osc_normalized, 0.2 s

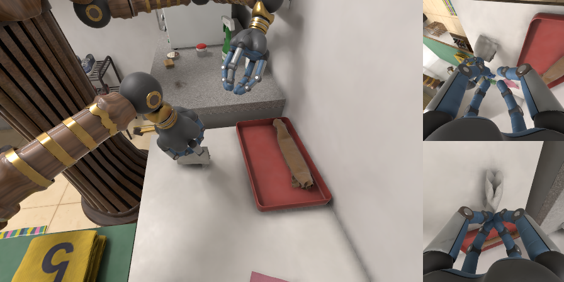R 619 -81 943, 13 36 -92, 46 80 38, 5, tips 0 -14 175, 11 1 173, 0 11 173, -6 -2 171. L 698 112 1059, -20 -64 -74, 22 71 -67, 29, tips 0 24 179, 24 0 179, 0 -24 179, -24 0 179. Base. Camera 834 -444 1419, -26 62 -74, 94 33 -5

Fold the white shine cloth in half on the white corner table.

[0.063, 0.028, 0.072, 0.000, 0.000, 0.000, 1.00, 0.000, 0.000, 0.000, 0.000, 0.000, 0.000, 0.000, 0.000, 0.000, 0.000, 0.000, 0.000, 0.000, 0.000, 0.000, 0.000, 0.000, 0.000, 0.70, 0.000, 0.000, 0.000, 0.000, 0.000, 0.000, 0.000, 0.000, 0.000, 0.000, 0.000, 0.000, 0.000, 0.000, 0.000]
